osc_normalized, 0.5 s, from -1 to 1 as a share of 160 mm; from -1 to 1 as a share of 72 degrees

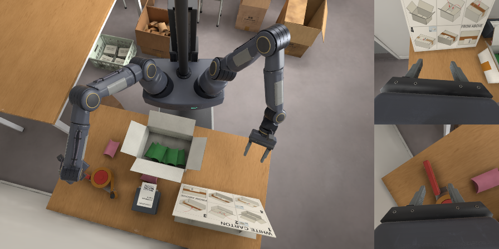R 543 -516 115, -16 -31 -94, -79 61 -7, 58. L 479 339 213, 69 -28 -67, -38 -93 0, 71. Base. Camera 695 36 1226, -35 -1 -94, -1 100 -1

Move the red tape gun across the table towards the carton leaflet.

[0.080, -0.043, -0.099, -0.070, 0.099, 0.179, -0.06, 0.000, 0.001, -0.002, 0.000, 0.000, 0.000, -0.29, 0.000, 0.000, 0.000]
